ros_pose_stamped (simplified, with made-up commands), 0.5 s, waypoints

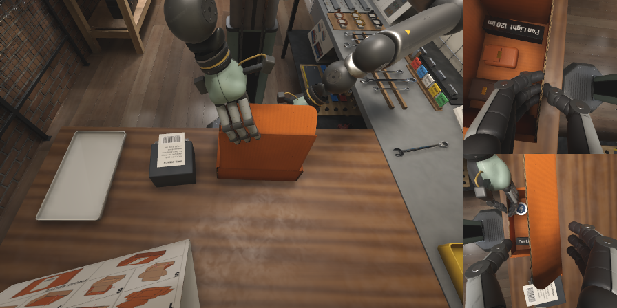R 579 -65 233, 6 41 -91, 100 -3 5, 92, tips 0 -55 145, 23 53 147, 0 54 147, -23 53 147. L 481 42 65, 2 -53 -85, -100 -4 -1, 0, tips 0 11 144, 23 -3 144, 0 -4 145, -23 -5 146. Base. Camera 904 -104 612, -52 2 -86, 0 100 2
right_pose: {position: {x: 0.5787, y: -0.0648, z: 0.2332}, orientation: {x: -0.696, y: -0.686, z: -0.168, w: 0.126}}
right_gripper: {position: 0.0916}
right_thumb: {thumb_x: 0.0000, thumb_y: -0.0552, thumb_z: 0.1451}
right_index: {index_x: 0.0230, index_y: 0.0533, index_z: 0.1468}
right_middle: {middle_x: 0.0000, middle_y: 0.0541, middle_z: 0.1472}
right_ring: {ring_x: -0.0230, ring_y: 0.0534, ring_z: 0.1468}
left_pose: {position: {x: 0.4811, y: 0.0421, z: 0.0655}, orientation: {x: 0.692, y: -0.669, z: 0.199, w: 0.187}}
left_gripper: {position: 0.0000}
left_thumb: {thumb_x: 0.0000, thumb_y: 0.0108, thumb_z: 0.1440}
left_index: {index_x: 0.0230, index_y: -0.0028, index_z: 0.1443}
left_middle: {middle_x: 0.0000, middle_y: -0.0038, middle_z: 0.1453}
left_ring: {ring_x: -0.0230, ring_y: -0.0050, ring_z: 0.1456}
base: {forward: 0.0000, left: 0.0000, turn_left: 0.000}

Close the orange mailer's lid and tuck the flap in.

right_pose: {position: {x: 0.5728, y: -0.0228, z: 0.2252}, orientation: {x: -0.698, y: -0.689, z: -0.157, w: 0.115}}
right_gripper: {position: 0.0925}
right_thumb: {thumb_x: 0.0000, thumb_y: -0.0554, thumb_z: 0.1449}
right_index: {index_x: 0.0230, index_y: 0.0534, index_z: 0.1467}
right_middle: {middle_x: 0.0000, middle_y: 0.0536, middle_z: 0.1471}
right_ring: {ring_x: -0.0230, ring_y: 0.0534, ring_z: 0.1467}
left_pose: {position: {x: 0.4811, y: 0.0412, z: 0.0657}, orientation: {x: 0.691, y: -0.670, z: 0.199, w: 0.187}}
left_thumb: {thumb_x: 0.0000, thumb_y: -0.0144, thumb_z: 0.1299}
left_index: {index_x: 0.0230, index_y: 0.0115, index_z: 0.1365}
left_middle: {middle_x: 0.0000, middle_y: 0.0114, middle_z: 0.1377}
left_ring: {ring_x: -0.0230, ring_y: 0.0082, ring_z: 0.1393}
base: {forward: -0.0003, left: 0.0000, turn_left: 0.001}
